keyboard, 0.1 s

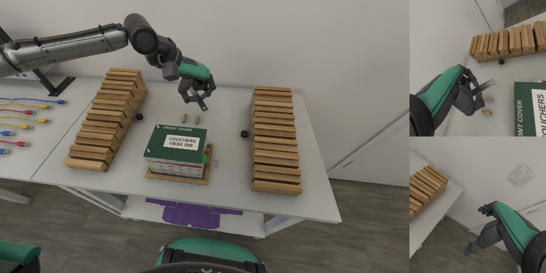R 447 207 202, -1 100 1, 13 -1 99, 96, tips 15 -12 123, 21 106 124, 4 106 125, -13 107 122, -28 104 102. L -25 330 379, -1 100 2, -90 0 -44, 6, tips 18 -32 107, 18 -60 109, 7 -45 63, -10 -43 56, -22 -42 51. Base. Head 8 45. Camera 464, -2 80 60, 100 2 0

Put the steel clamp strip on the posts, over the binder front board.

L> a13 r1 s13 e4 x6
